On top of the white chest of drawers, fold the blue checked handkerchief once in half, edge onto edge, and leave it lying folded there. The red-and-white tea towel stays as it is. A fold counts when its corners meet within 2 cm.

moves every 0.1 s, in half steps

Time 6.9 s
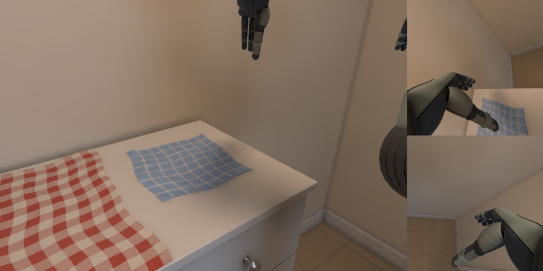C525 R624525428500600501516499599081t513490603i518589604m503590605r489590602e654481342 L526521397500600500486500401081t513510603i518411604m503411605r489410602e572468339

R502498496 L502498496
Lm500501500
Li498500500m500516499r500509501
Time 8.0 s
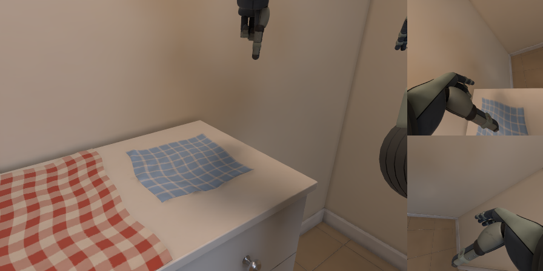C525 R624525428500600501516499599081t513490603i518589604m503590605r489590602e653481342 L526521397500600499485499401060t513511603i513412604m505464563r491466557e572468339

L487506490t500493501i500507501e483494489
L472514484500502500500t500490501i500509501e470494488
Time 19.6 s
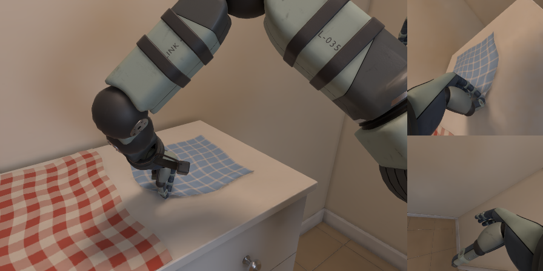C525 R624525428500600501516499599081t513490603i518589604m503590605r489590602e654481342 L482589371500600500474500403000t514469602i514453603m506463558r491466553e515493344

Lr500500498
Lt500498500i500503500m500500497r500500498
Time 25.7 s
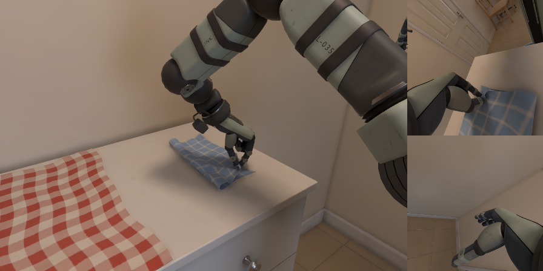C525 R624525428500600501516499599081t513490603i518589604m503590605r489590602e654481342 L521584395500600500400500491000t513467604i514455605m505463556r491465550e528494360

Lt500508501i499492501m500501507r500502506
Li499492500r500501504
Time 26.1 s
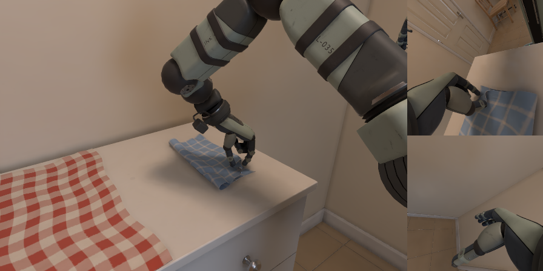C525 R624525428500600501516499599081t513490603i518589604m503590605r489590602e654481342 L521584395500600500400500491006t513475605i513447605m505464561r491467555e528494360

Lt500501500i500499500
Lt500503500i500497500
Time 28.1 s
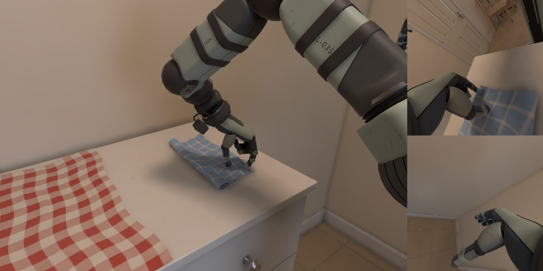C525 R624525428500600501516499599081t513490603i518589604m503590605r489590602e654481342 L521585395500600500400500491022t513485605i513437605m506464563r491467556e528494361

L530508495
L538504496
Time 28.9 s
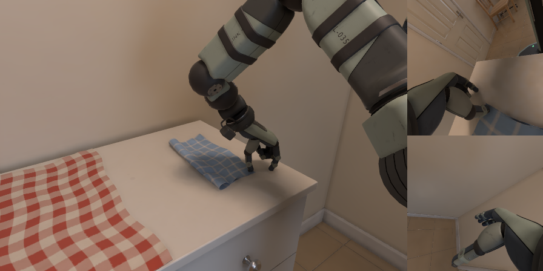C525 R624525428500600501516499599081t513490603i518589604m503590605r489590602e654481342 L534587394500600500400500491022t513485605i513437605m506464563r491467556e538492365

L501506498
hold
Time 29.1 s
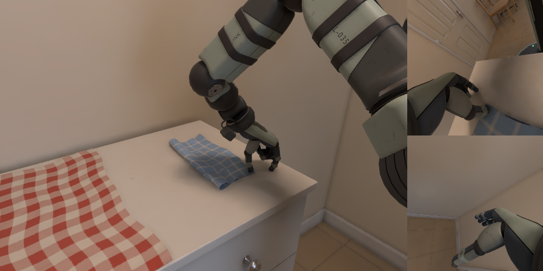C525 R624525428500600501516499599081t513490603i518589604m503590605r489590602e654481342 L534587394500600500400500491022t513485605i513437605m506464563r491467556e538492365

L501496498
R501500498 L501486498
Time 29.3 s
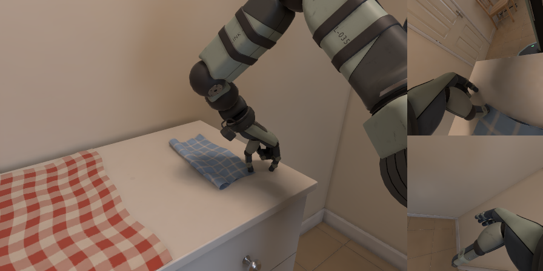C525 R624525428500600501516499599081t513490603i518589604m503590605r489590602e654481342 L534587394500600500400500491022t512485605i513437605m506464563r491467556e538492365

L501468498
L502452496500498500500
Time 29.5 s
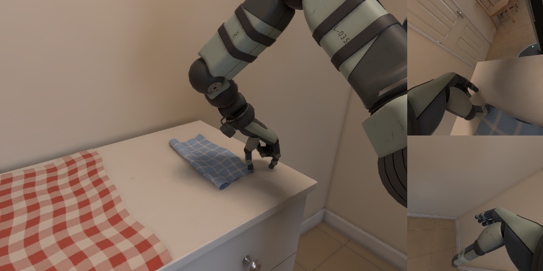C525 R624525428500600500516500599081t513490603i518589604m503590605r489590602e654481342 L534585395500600500400500491022t513485605i513437605m506464563r491467556e538490363

L504448495500490500500
L503452497500482500500t500501500i500499500
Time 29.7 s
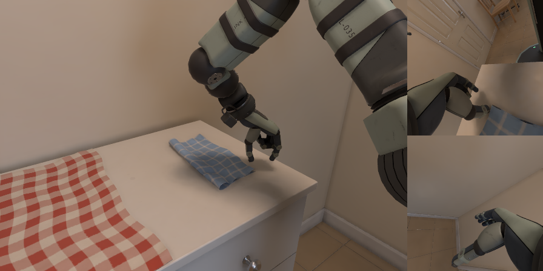C525 R624525428500600501516499599081t513490603i518589604m503590605r489590602e654481342 L534579395500600500401500488022t513485605i513437605m506464563r491467556e539487360

L500458500500472500500i500498500
L499464502500464500500i500499500
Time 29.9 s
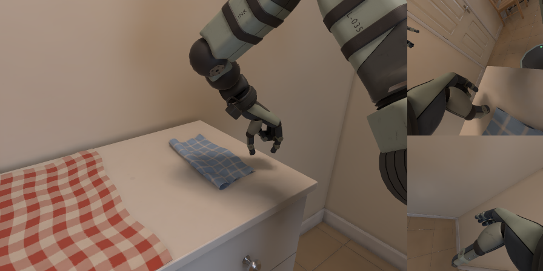C525 R624525428500600501516499599081t513490603i518589604m503590605r489590602e654481342 L534575395500600500402500478023t512485605i513436605m506464563r491467556e540483357

L499468502500460500500t500504500i500496500
L499470502499460502500t500501500i500499500
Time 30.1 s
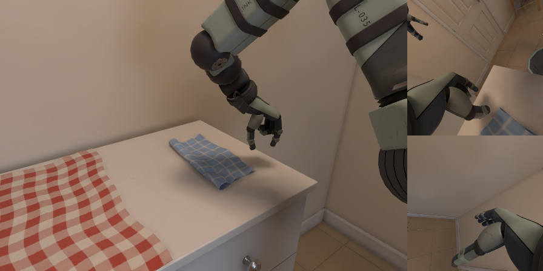C525 R624525428500600501516499599081t513490603i518589604m503590605r489590602e654481342 L534571395500600500407500464024t512486605i513435605m506464563r491467556e541480354

L499476502500462500500t500504500i500496500
L498480504500462500500t500501500i500499500
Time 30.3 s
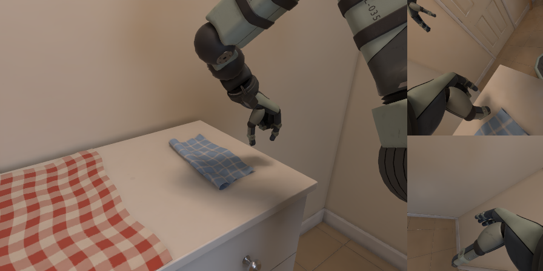C525 R624525428500600501516499599081t513490603i518589604m503590605r489590602e654481342 L533569396500600500413500451026t512487605i513434605m506464563r491467556e543478351

L496486505500466500500t500505500i500496500
L497490503502472501500t500501500i500499500
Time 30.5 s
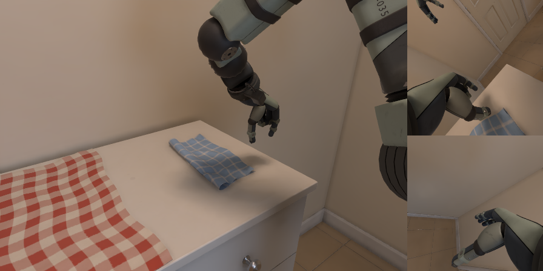C525 R624525428500600501516499599081t513490603i518589604m503590605r489590602e654481342 L533567396500600500420500440029t512489605i513432605m506464563r491467556e544476349

L499496502502480501500t500504500i500496500
L500498500500486500500t500506500i500494500
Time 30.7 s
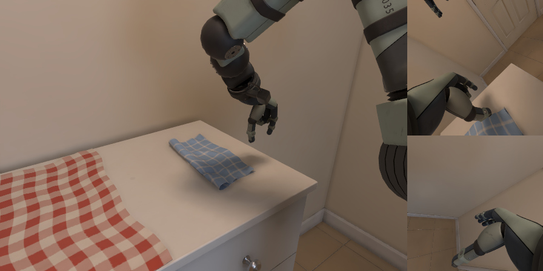C525 R624525428500600501516499599081t513490603i518589604m503590605r489590602e654481342 L533567397500600500425500434031t512490605i513431605m506464563r491467556e545475348

Lt500507500i500494500
L501498498i500496500
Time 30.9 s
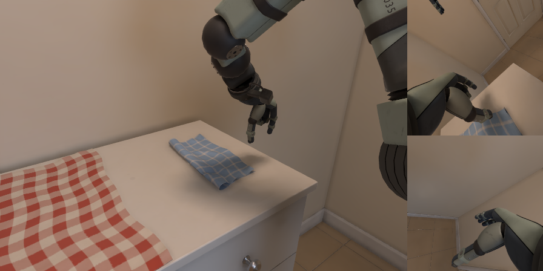C525 R624525428500600501516499599081t513490603i518589604m503590605r489590602e654481342 L532567397501600500427500432036t512494605i513427605m506464563r491467556e546475348

hold
hold
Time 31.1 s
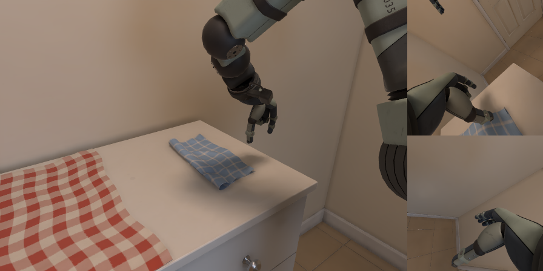C525 R624525428500600501516499599081t513490603i518589604m503590605r489590602e654481342 L532567397500600500427500432040t512497605i513425605m506464563r491467556e546475348

hold
hold
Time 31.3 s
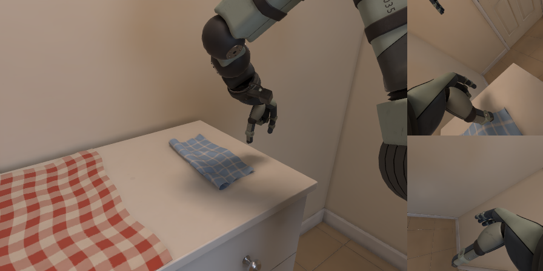C525 R624525428500600501516499599081t513490603i518589604m503590605r489590602e654481342 L532567397500600500427500432041t512498605i513425605m506464563r491467556e546475348

hold
hold
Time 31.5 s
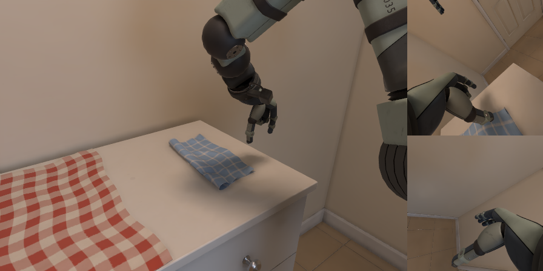C525 R624525428500600501516499599081t513490603i518589604m503590605r489590602e654481342 L532567397500600500427500432041t512498605i513425605m506464563r491467556e546475348

hold
hold
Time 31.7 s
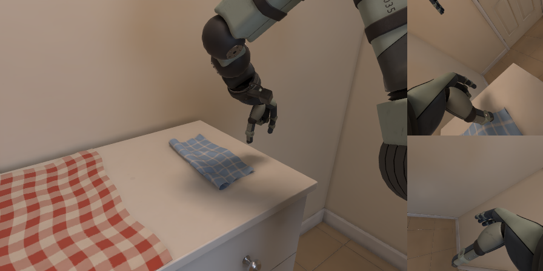C525 R624525428500600501516499599081t513490603i518589604m503590605r489590602e654481342 L532567397500600500427500432041t512498605i513425605m506464563r491467556e546475348

done
